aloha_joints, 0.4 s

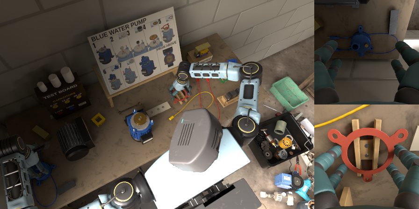R joints 86 53 -109 97 84 -68 -44, 473 -257 826, 0 0 -100, 1 100 0, 81, tips 19 -47 131, 19 50 131, -19 44 131, -19 -44 131. L joints 78 93 -73 100 92 -95 7, 390 500 1000, 1 -1 -100, -100 1 -1, 94, tips 18 55 131, 19 -55 131, -19 -55 131, -19 54 131. Torso joints 697. Base. Camera -33 219 2009, 38 -25 -89, -48 -87 4
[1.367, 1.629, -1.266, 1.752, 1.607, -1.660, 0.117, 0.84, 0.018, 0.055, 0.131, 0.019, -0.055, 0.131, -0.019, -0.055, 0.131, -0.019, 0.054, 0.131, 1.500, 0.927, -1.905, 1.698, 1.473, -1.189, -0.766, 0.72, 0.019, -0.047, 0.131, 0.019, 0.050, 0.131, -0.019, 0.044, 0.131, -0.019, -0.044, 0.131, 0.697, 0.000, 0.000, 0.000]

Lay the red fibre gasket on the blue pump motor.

[1.367, 1.629, -1.266, 1.751, 1.608, -1.659, 0.116, 0.84, 0.018, 0.056, 0.131, 0.019, -0.055, 0.131, -0.019, -0.055, 0.131, -0.019, 0.054, 0.131, 1.561, 0.932, -1.866, 1.781, 1.499, -1.275, -0.702, 0.59, 0.019, -0.045, 0.131, 0.019, 0.046, 0.131, -0.019, 0.044, 0.131, -0.019, -0.044, 0.131, 0.697, 0.000, 0.000, 0.000]
